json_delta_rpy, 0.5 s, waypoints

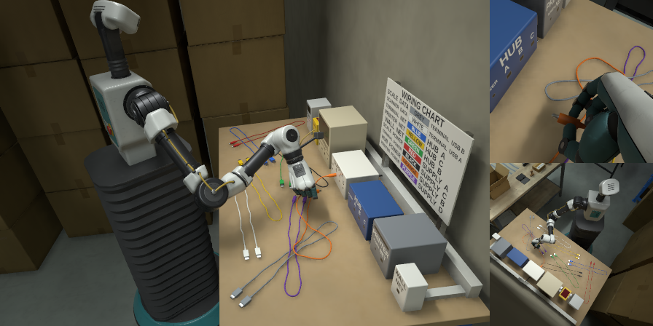R 393 -533 928, 36 -1 -93, -49 -85 -18, 1, tips 18 34 106, 19 56 108, 6 45 62, -10 43 56, -22 42 51. Base. Camera -256 -1201 1658, 43 73 -53, 82 -56 -10

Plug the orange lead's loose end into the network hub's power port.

{"arm": {"position": {"x": 0.7, "y": 1.3, "z": -0.8}, "rotation": {"roll": 0.1, "pitch": 0.1, "yaw": 0.1}, "grip": 0.00, "thumb": {"thumb_x": 0.9, "thumb_y": 5.3, "thumb_z": -2.1}, "index": {"index_x": 1.1, "index_y": -5.3, "index_z": -2.3}, "middle": {"middle_x": 0.0, "middle_y": -0.2, "middle_z": 0.3}, "ring": {"ring_x": -0.3, "ring_y": -0.3, "ring_z": -0.3}, "little": {"little_x": 0.4, "little_y": 0.0, "little_z": -0.1}}, "base": {"forward": 0.2, "left": -0.1, "turn_left": 0.0}}
